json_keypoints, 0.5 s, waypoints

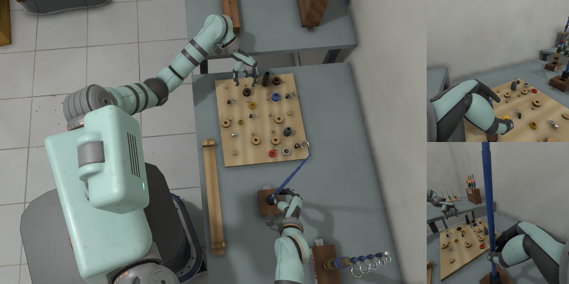R 488 -103 172, -21 72 -66, 96 27 -1, 5, tips 12 30 105, 18 48 106, 3 47 105. L 556 282 124, -28 -61 -74, -91 41 1, 26, tips 13 -13 104, 13 -66 106, 5 -37 62. Base. Camera 225 -274 1305, 12 32 -94, 93 -37 0
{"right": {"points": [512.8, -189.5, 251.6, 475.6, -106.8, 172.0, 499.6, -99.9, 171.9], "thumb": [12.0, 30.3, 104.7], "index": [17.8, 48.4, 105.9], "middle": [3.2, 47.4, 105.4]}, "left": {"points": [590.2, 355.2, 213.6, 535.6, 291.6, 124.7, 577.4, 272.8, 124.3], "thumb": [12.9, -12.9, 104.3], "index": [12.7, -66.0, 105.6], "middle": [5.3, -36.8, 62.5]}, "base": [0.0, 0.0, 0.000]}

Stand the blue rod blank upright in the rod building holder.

{"right": {"points": [512.8, -189.9, 247.2, 478.4, -105.8, 168.2, 497.6, -100.3, 168.2], "thumb": [12.3, 36.6, 103.4], "index": [17.1, 43.3, 104.4], "middle": [3.2, 46.2, 105.1]}, "left": {"points": [590.1, 355.4, 213.4, 535.4, 291.7, 124.6, 577.5, 272.8, 124.2], "thumb": [13.0, -12.7, 104.3], "index": [13.3, -66.4, 104.9], "middle": [5.3, -37.1, 62.2]}}
